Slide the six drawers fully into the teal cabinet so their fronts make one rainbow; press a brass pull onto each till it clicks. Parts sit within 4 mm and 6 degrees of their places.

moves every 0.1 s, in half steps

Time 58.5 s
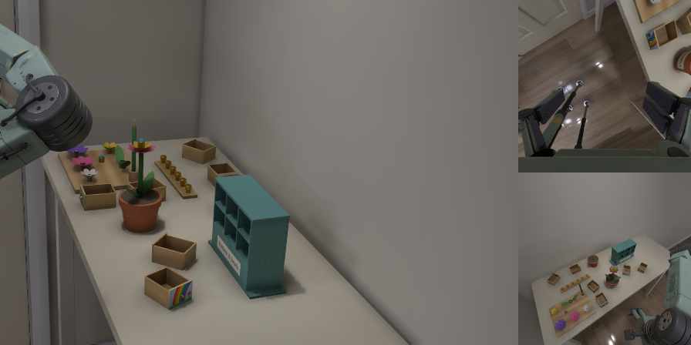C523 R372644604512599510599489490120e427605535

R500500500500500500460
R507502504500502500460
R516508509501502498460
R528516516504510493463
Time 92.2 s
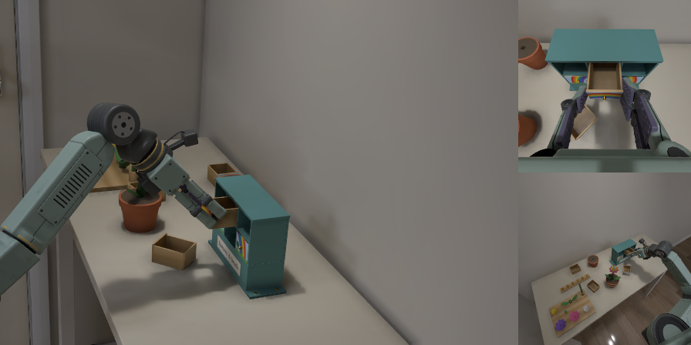C523 R488655564564571528540500408053e397669499

R530502513
R520502509
R511500504
R505500503
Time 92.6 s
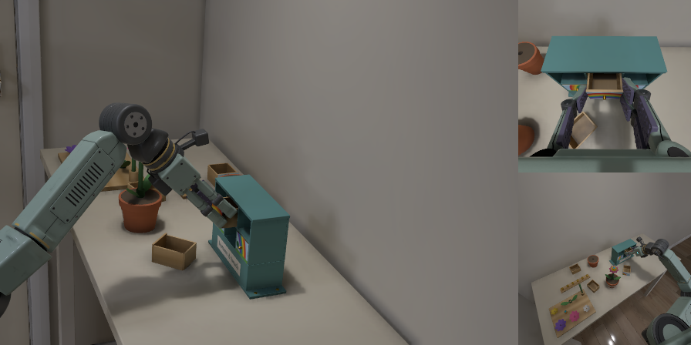C523 R492655566564571528540500408053e401668501

hold
hold
hold
R500500500500500500510
R498502499
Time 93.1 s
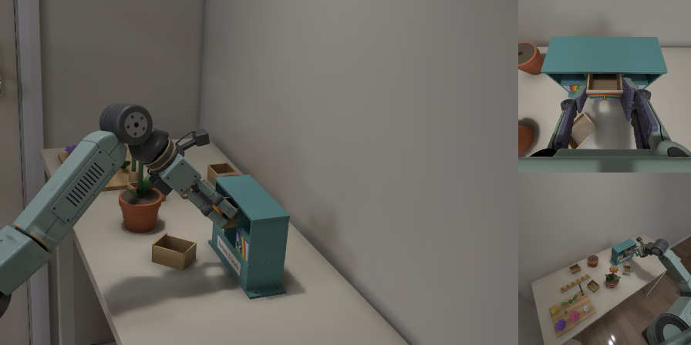C523 R492655566565571528540500408056e401668501

R497502498
R492502498
R489502496
R483504493
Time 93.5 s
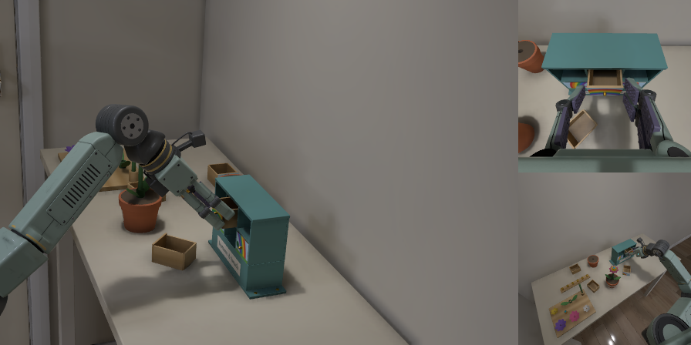C523 R491655565565571528540500408064e400669500

R470508487
R461512487
R467510497
R480508511500500500481
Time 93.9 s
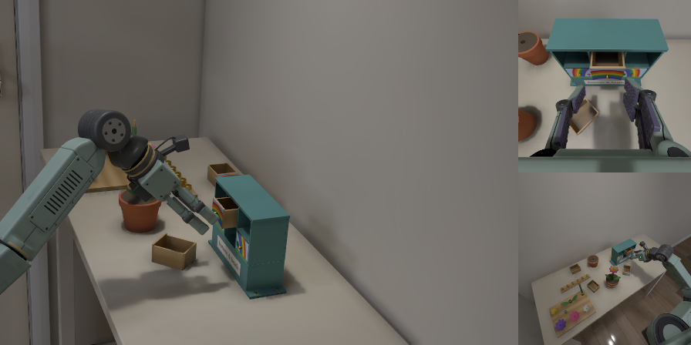C523 R484657564565571528540500408063e394672499

R504504521
R526502522
R535502520
R531500514
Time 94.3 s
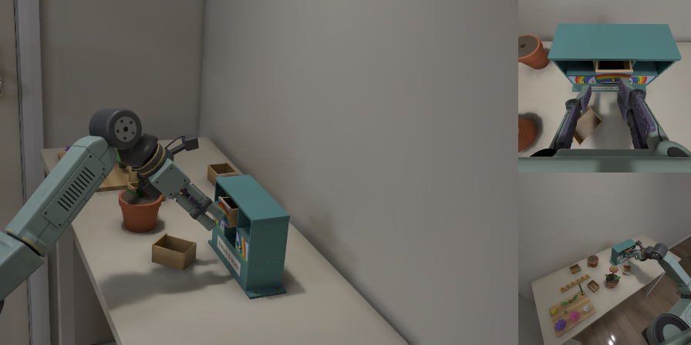C523 R489658568565571528540500408045e398671500

R523498509
R517500507
R510500506
R507500504
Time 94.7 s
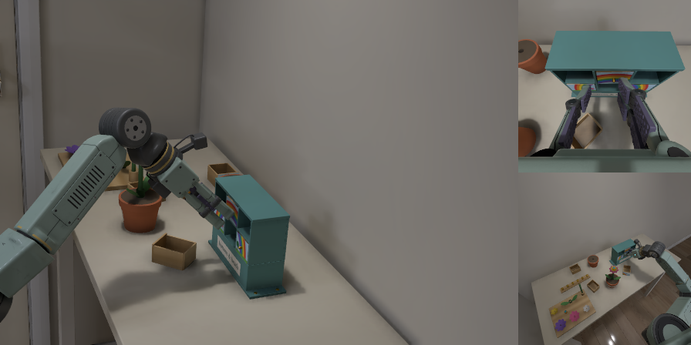C523 R492658570565571528540500408044e402669501

hold
hold
R490498494
R475496488500502500500
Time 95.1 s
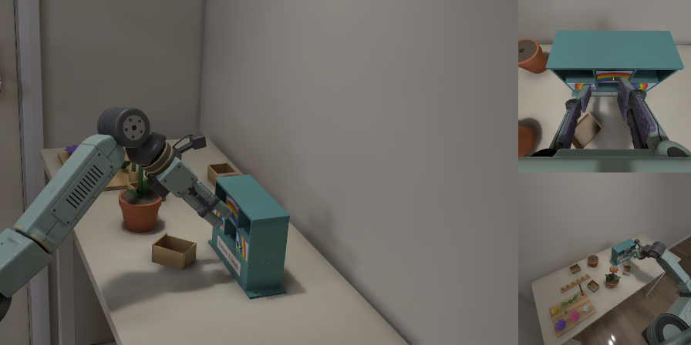C523 R490658569565571528539500408045e401669501

R453500485497514510500
R439504490493528519531e497462489
R437514501492540530500e516436493
R439524513492548537500e520392493
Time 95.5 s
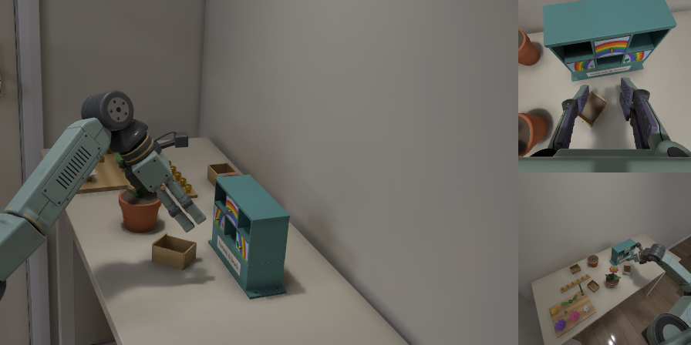C523 R478660568557582511517501402056e400662499

R442532520495554541500
R446534524498554538500e511354509
R450534531503552539500e501344514
R451528529507546536500e514400524
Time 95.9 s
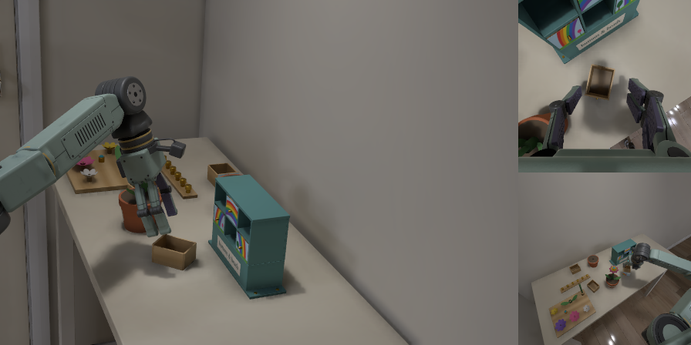C523 R466667574532594493478500402076e403633501

R455526534509536528500
R462526533505526519500
R474522524504512509500
R485516514
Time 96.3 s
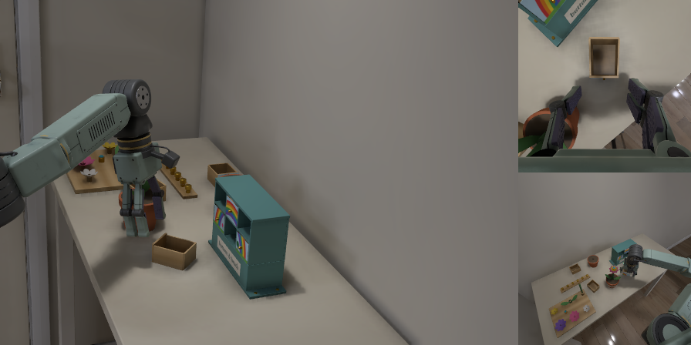C523 R459672580520598492463500407076e408628505

R495510504
R500502500500500500500
R500500500
hold
hold
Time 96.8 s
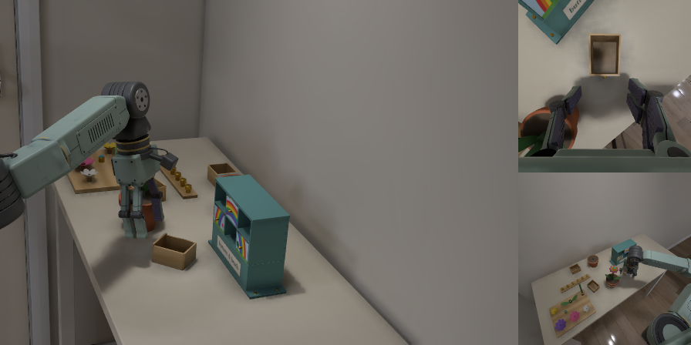C523 R459673580519598492463500407076e408628505

R505506499
R511514497
R520524493
R525532489
